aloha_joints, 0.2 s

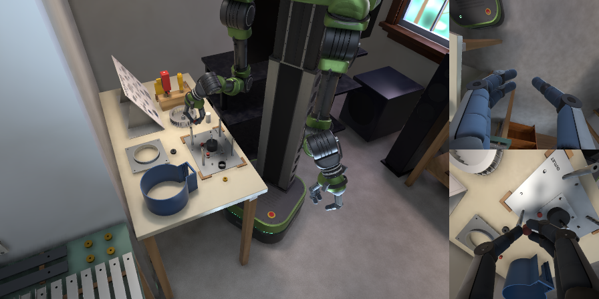R joints -8 -17 141 -44 -103 -126, 350 -270 963, 3 -8 -100, -42 90 -8, 6, tips 0 -10 145, 12 12 146, -12 13 146. L joints 19 16 120 -35 -107 -141, 482 420 1030, 0 0 -100, 23 97 0, 25, tips 0 22 146, 12 -20 147, -12 -20 147. Torso joints 644. Base. Camera 1148 488 1867, -57 -41 -71, -59 81 1
[0.327, 0.271, 2.086, -0.606, -1.875, -2.461, 0.20, 0.000, 0.022, 0.146, 0.012, -0.020, 0.147, -0.012, -0.020, 0.147, -0.135, -0.292, 2.458, -0.764, -1.798, -2.193, 0.04, 0.000, -0.010, 0.145, 0.012, 0.012, 0.146, -0.012, 0.013, 0.146, 0.644, 0.000, 0.000, 0.000]

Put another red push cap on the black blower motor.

[0.327, 0.272, 2.085, -0.606, -1.875, -2.460, 0.20, 0.000, 0.022, 0.146, 0.012, -0.020, 0.147, -0.012, -0.021, 0.147, -0.368, -0.469, 2.455, -0.765, -1.708, -2.021, 0.00, 0.000, -0.004, 0.142, 0.012, 0.007, 0.144, -0.012, 0.008, 0.144, 0.643, 0.000, 0.000, 0.000]
